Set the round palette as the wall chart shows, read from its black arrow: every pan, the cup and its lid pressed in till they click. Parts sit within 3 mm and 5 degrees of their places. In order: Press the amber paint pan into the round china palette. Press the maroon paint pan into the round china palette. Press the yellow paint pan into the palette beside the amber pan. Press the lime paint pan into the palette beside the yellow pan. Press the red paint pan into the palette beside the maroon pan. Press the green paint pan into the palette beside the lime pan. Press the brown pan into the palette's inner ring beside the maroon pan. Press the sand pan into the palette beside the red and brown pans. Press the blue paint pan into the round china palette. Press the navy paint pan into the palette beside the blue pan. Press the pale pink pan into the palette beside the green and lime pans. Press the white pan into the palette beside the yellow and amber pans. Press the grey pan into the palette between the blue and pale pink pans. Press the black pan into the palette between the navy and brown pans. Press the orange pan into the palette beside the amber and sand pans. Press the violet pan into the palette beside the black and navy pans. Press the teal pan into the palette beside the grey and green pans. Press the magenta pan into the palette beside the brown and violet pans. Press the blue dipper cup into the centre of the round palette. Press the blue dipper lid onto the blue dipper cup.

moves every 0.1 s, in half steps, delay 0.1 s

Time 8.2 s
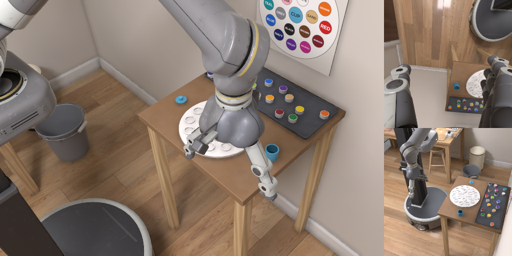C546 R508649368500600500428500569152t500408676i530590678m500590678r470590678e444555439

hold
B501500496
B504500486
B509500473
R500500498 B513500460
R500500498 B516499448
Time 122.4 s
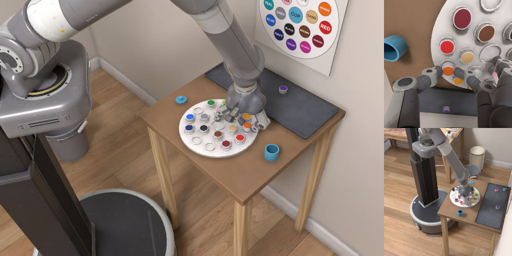C546 R527712457509598515421498562021t500477675i530597675m500522677r470602673e476563412

R500522500i500498501r500495502
R500520500
hold
R498512500r500498501
R498504500
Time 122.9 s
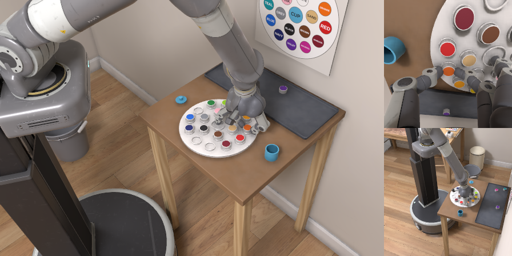C546 R528714457510598515421499562021t500478674i530595676m500522677r470596676e477564413

R498500500
hold
hold
R498500500t500515495m500476491
R498498500t500504499m500494499
Rt500499500m500501500
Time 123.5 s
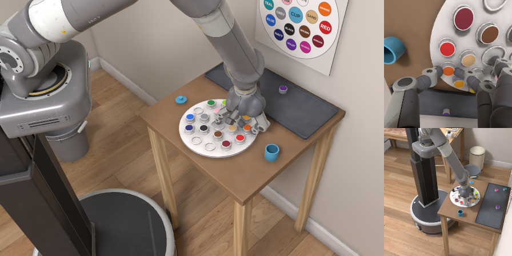C546 R527714457509598515421498562021t500478675i530595676m500522677r470594676e476564413

R500498500t500498500m500502500
R500496500t500497499m500503499
R500492500t500495500i500504498m500505500r500504498
R500478500t500489500i500515492m500509500r500516491
R503464503t500491501i500520489r500517491
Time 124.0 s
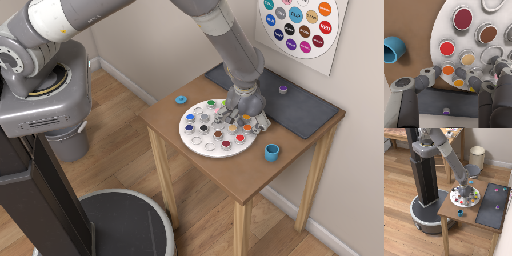C546 R527713457509598515421498562031t500473675i530596675m500526677r470596676e476563413

R514470518i500520488m500505501r500516490
R526484537498500501500t500497500i500515489r500515490
R543494558497500503500i500510492r500513490
R554496573495500505500i500507494r500510492
R557498576
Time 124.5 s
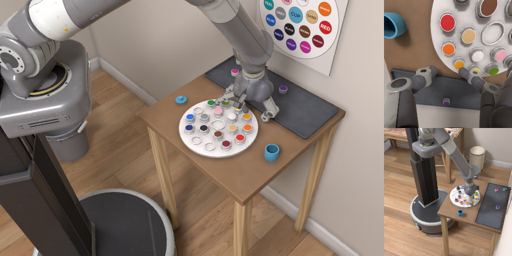C546 R535707466508599514421498562045t500465676i530621660m500533678r470622660e476563416

R557498578496500501500r500505496
R557500578495500503500i500501499
R559502579
R559506579498500501500r500501499
R555506576496500501500
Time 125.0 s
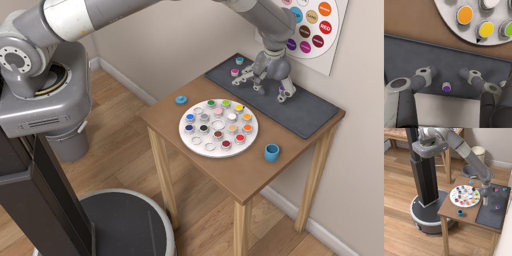C546 R551707488504599510421497562045t500465676i530624657m500533678r470625656e484576433

R552508571496500501500
R546508563496500501500
R536510546
R523512531498500500500
R511508515
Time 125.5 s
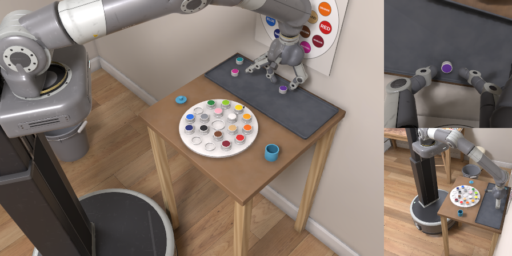C546 R563709504502600506421498562045t500465676i530624657m500533678r470625657e488593450

hold
hold
hold
R502520499t500504500m500495500
R502536499t500512500m500488500
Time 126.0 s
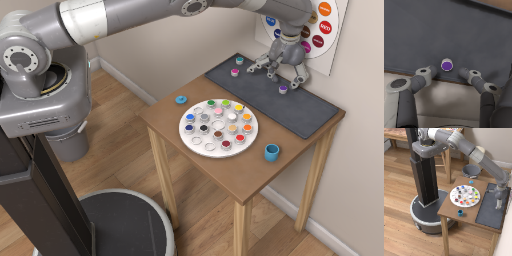C546 R563710505502600506421498562045t500465676i530624657m500533678r470625657e488596453

R500530500m500488500
R500510500t500512500m500487500
R500500500t500505500m500494500
Rt500501499m500496498
Rt500504498i500496503m500491496r500496503
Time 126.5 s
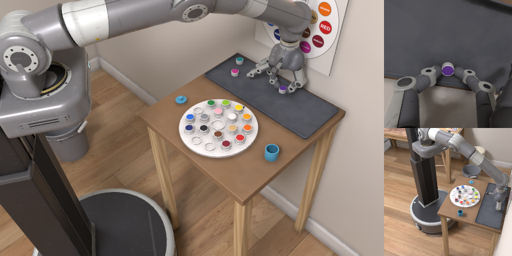C546 R564715505502600506421498562024t500475676i530624657m500522679r470625657e489600454

Rt500507497i500493506m500487494r500493506
Rt500509497i500492506m500487495r500493506
R500496500t500509497i500492506r500492506
R500478500i500492506r500492506
R497462497i500492505r500492506
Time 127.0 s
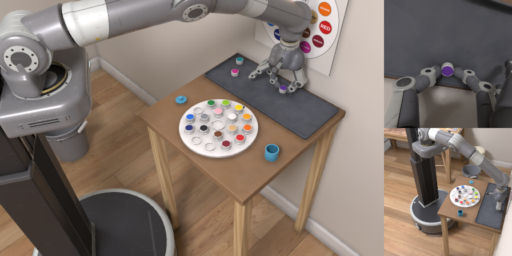C546 R564715505502600506421498562023t500475676i530615664m500521678r470616664e489600454

R481466485i500492505r500492505
R462482470i500492505r500492505
R441490454i500492505r500492505
R425490446i500492505r500492505
R418492440i500491504r500493504
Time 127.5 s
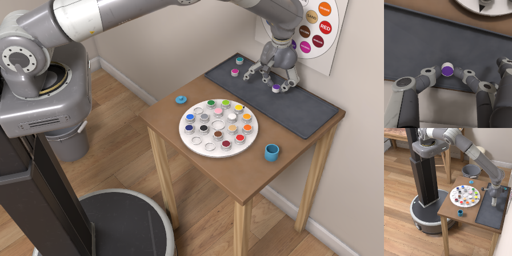C546 R554709498503600506421499562023t500475676i530604672m500521678r470604672e487586446

R418494440
R420496441i500495502e477442451
R420496441
R418496438
R420496441i500499501r500498500
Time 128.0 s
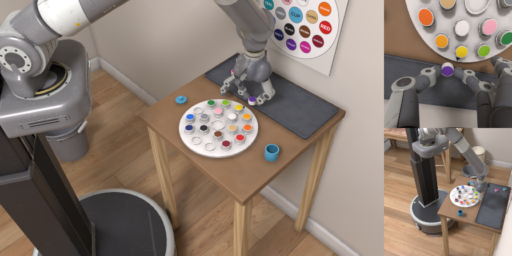C546 R531707481503600506421499562023t500475676i530595676m500521678r470599675e480567433

R420498441
R420500441
R420500441r500498501
R420500441
R420500441
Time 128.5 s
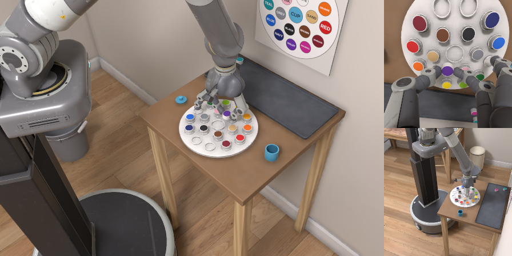C546 R509707465503600506421498562023t500475676i530595676m500521678r470596675e472554426

R422502441
R427504445
R435504453
R451506465
R467508477
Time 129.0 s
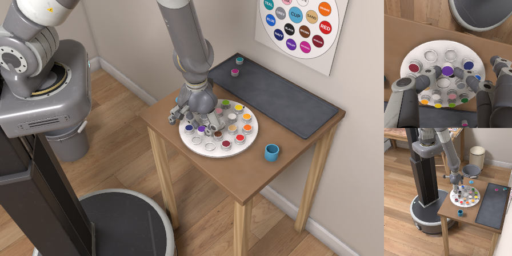C546 R490707451503600506421498562023t500475676i530595676m500521678r470595676e464545424

R484506488
hold
hold
hold
R500514502t500515495i500503498m500479492r500503498
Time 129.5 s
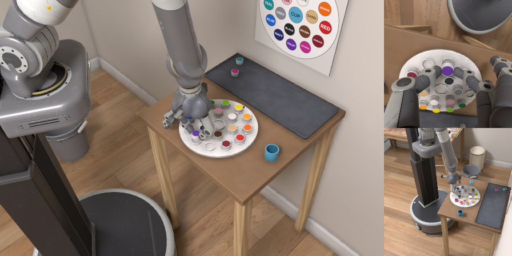C546 R486708448502600506421498562023t500475676i530595676m500521678r470595676e463545425

R498526501t500523491i500504498m500467485
R498526501t500525490i500502499m500465483r500502499
R500518500i500499500r500499501
R500518498i500498501m500465483
R500524500i500498501r500498501
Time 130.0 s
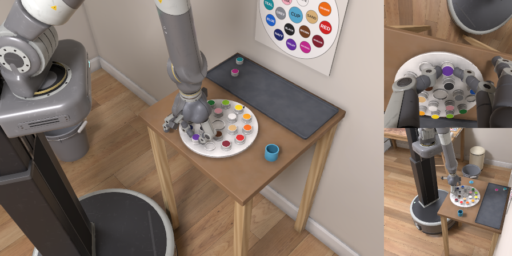C546 R486714448502600506421498562021t500476675i530596675m500520677r470597675e467548429

R500520500m500464482
R498516501
R498510501
R500502502
R500500500
